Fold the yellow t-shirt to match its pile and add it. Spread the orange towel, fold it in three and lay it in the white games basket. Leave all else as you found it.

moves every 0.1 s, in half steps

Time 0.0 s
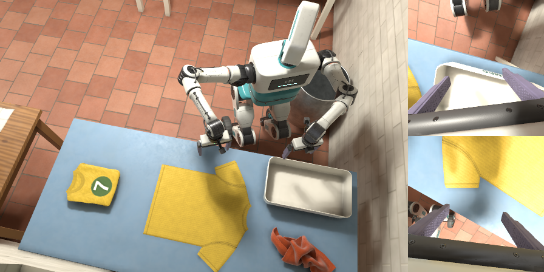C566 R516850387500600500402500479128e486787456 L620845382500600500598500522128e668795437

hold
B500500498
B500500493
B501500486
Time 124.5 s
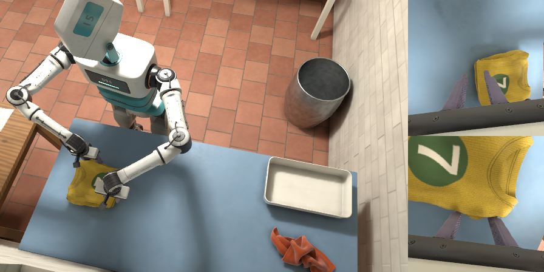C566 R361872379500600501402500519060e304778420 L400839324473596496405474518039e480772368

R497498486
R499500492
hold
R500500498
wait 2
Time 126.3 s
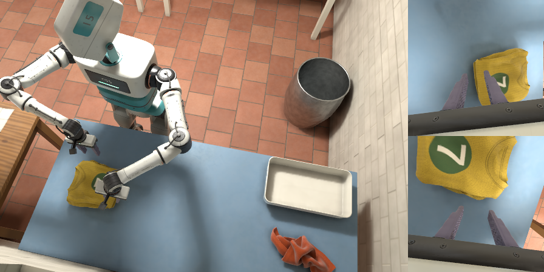C566 R362854385499600494402500519060e299767424 L400839324473596496405474518039e480772368

R495452487490500503500
R494452483490500503500e497466510
R492454479488500503500
R490454479488500503500
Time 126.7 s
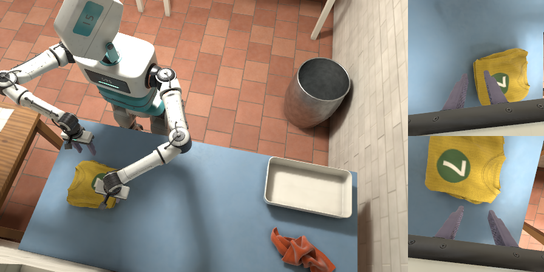C566 R361844382497599486402500519060e298761426 L400839324473596496405474518039e480771368

R490458477490500501500
R490464477492500501500
R494476483
R497484490496500502500
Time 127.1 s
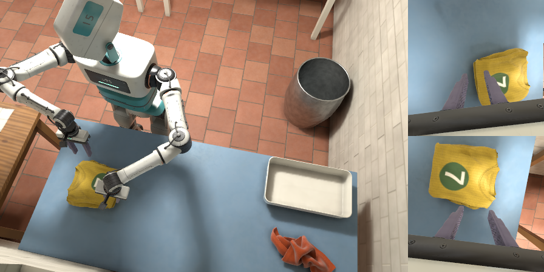C566 R359837378496598481402500519060e297757428 L400839324473596496405474518039e480771368

R499492494
hold
hold
hold
R496498504 L506500501500504498500
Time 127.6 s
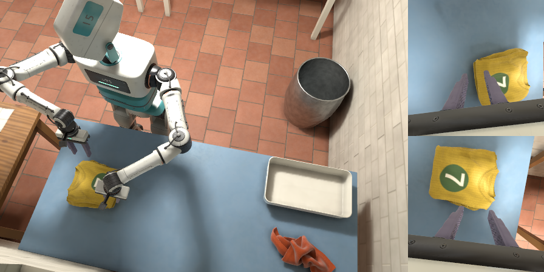C566 R359836377496598479402500519060e298757428 L400839324473596496405474518039e480771368

R487496505502500498500 L512500501500508498503
R475490508502502498500 L522500502498512496500
R463486513504504500497 L534500505499516494500
R454482518504506500500 L542500506499522492500
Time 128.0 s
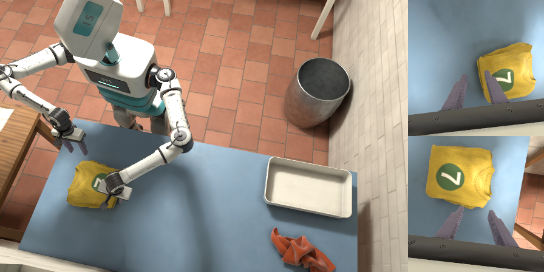C566 R353834379496598481402500520060e294757432 L405839324476597498406478527042e483771368

R450480517504506498500e470492539 L548500504499524490500
R448480519506506499500e470492541 L548500504497526490500
R446480519506504499500e472496540 L550498505497526490503
R446478517504504500497 L550498505499524490500
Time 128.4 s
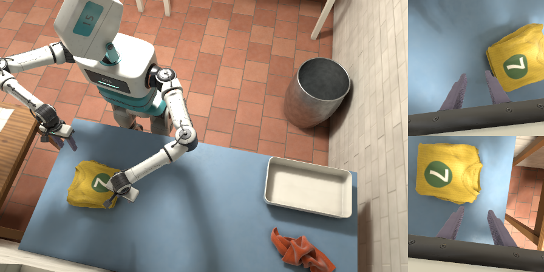C566 R342829383497599485403501524057e287756441 L415839325483599500412485545045e487771370

R446478519504506500496 L550500505499524490500
R446480519506506499500 L550500505499526488500
R448480517506506499500 L548500504499526490503
R448478517504506500500 L548500504497526490500
